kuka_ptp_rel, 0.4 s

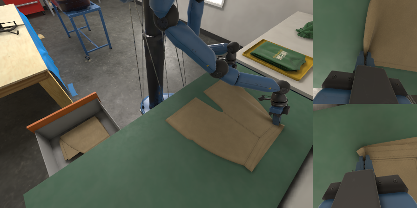R joints -12 47 41 -17 -66 35, 768 -126 243, 43 -18 -88, -33 -94 3, 7. L joints -14 -3 121 4 -105 -4, 429 116 241, 21 -11 -97, -33 -94 4, 10. Torso joints 617. Base. Camera 397 -835 970, -32 52 -79, 86 51 -2

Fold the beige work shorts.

R: PTP_REL {A1 -0.02, A2 -0.37, A3 1.14, A4 0.10, A5 -0.72, A6 -0.23}
R: GRIP(4.2)
L: PTP_REL {A1 -0.60, A2 -0.02, A3 0.90, A4 -0.39, A5 -0.51, A6 0.45}
L: GRIP(4.6)
